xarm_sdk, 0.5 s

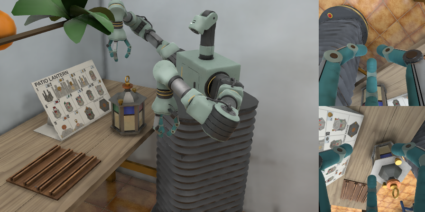R 303 -396 319, 0 0 -100, -48 88 0, 70, tips 0 -43 145, 37 22 145, -37 22 145. L 337 234 209, 0 0 -100, 90 44 0, 19, tips 0 18 146, 15 -9 146, -14 -9 147. Base. Camera 831 1256 854, -38 -82 -43, -91 41 1
right.set_servo_cartesian([303.4, -395.9, 319.5, 180.0, 0.0, -151.3])
right.set_gripper_position(417)
right.move_thumb(0.0, -42.6, 145.2)
right.move_index(37.3, 21.5, 145.5)
right.move_middle(-37.2, 21.6, 145.2)
left.set_servo_cartesian([336.9, 234.1, 209.1, -179.9, 0.2, 116.1])
left.set_gripper_position(111)
left.move_thumb(0.0, 17.6, 146.3)
left.move_index(14.9, -9.0, 146.3)
left.move_middle(-14.5, -8.7, 146.6)
base.move(0.0, 0.0, 0.0)

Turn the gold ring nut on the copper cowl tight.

finish()
